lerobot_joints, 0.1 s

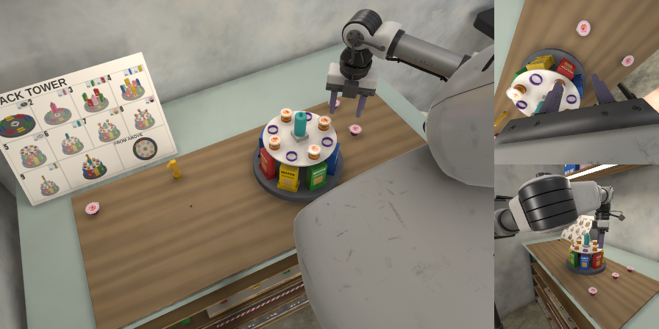R joints 84 101 -79 114 -75 96 72, 631 -188 181, -1 1 -100, -65 -76 0, 54. Torso joints 603. Base. Camera 82 297 862, 58 -22 -78, -42 -91 -6
{"j1.pos": 84.4, "j2.pos": 101.1, "j3.pos": -78.6, "j4.pos": 113.9, "j5.pos": -74.6, "j6.pos": 95.8, "j7.pos": 71.6, "grip.pos": 49, "t1.pos": 602.5, "forward.pos": 0.0, "left.pos": 0.0, "turn_left.pos": 0.0}

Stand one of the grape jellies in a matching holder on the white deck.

{"j1.pos": 84.3, "j2.pos": 98.8, "j3.pos": -82.6, "j4.pos": 108.2, "j5.pos": -79.2, "j6.pos": 94.2, "j7.pos": 65.2, "grip.pos": 49, "t1.pos": 602.6, "forward.pos": 0.0, "left.pos": 0.0, "turn_left.pos": 0.0}
